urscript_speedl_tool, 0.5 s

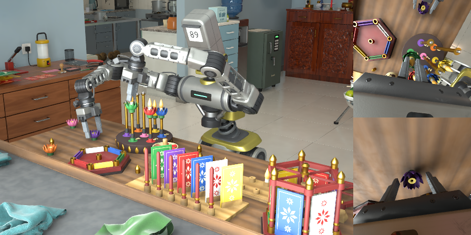R -363 648 1947, 18 98 -10, 50 0 86, 70. L -183 459 1827, -19 98 11, 50 0 87, 15. Base. Camera 680, 0 29 96, 100 1 0

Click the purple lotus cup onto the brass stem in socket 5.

speedl(in_tool([0.001, 0.000, 0.002, 0.00, 0.00, 0.00]), a=5) # right
rq_move(225) # right
speedl(in_tool([0.001, -0.001, 0.000, 0.00, -0.01, 0.00]), a=5) # left
rq_move(187) # left
set_base([0.000, 0.000, 0.000])
